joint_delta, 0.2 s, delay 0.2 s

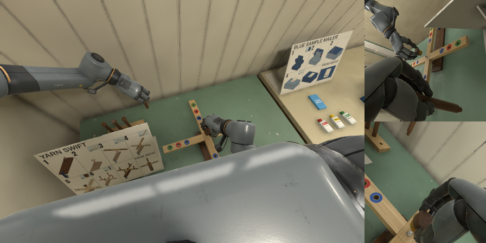R joints -24 66 -42 134 -9 -41 56, 326 -197 160, 1 1 -100, 94 33 1, 26, tips 17 27 123, 26 69 125, 6 69 125, -14 63 121. L joints 83 50 -118 77 -13 52 31, 531 71 238, 21 -30 -93, 72 69 -5, 8, tips 16 -36 122, 25 -59 124, 6 -62 124, -13 -56 121. Torso joints 857. Base. Head -14 64. Camera 110 -15 790, 42 -11 -90, -25 -97 0

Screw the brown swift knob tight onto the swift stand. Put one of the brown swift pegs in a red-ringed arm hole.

R500474491455481524495485t504526491i499483495m500491497r500500500 L500501500501500500500492t503480492i499512495m500510496r500500500 B500500500
